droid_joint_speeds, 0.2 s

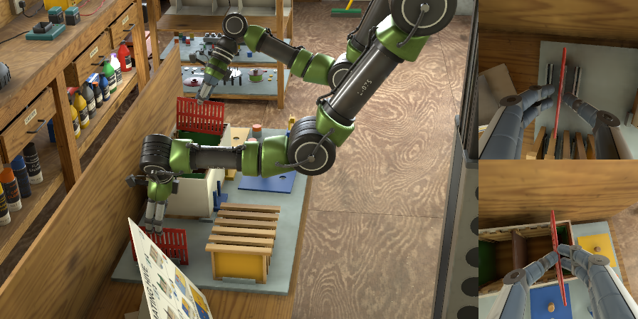R joints 11 15 99 36 -93 80, 643 -277 251, 45 -15 -88, -7 -99 13, 0, tips 0 -8 145, 12 7 146, -12 8 146. L joints 2 26 65 34 -85 83, 660 198 126, 16 11 -98, 1 -99 -11, 13, tips 0 16 145, 12 -14 146, -12 -14 146. Torso joints 825. Base. Camera 196 1521 1089, 16 -85 -49, -99 -16 -4

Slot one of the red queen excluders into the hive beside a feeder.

[-0.03, 0.14, -0.25, -0.07, -0.06, 0.05, 1.00, 0.000, 0.000, 0.000, 0.000, 0.000, 0.000, 0.000, 0.000, 0.000, 0.00, 0.00, 0.01, 0.00, 0.00, 0.00, 0.90, 0.000, 0.000, 0.000, 0.000, 0.000, 0.000, 0.000, 0.000, 0.000, 0.000, 0.000, 0.000, 0.00]
